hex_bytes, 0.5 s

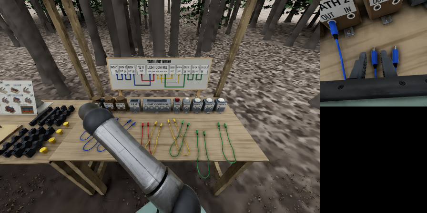R -396 622 654, 15 79 59, 97 0 -25, 26. Head -33 39. Camera 666, 0 63 78, 100 0 0

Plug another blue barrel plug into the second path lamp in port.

740802902800800800C29800800
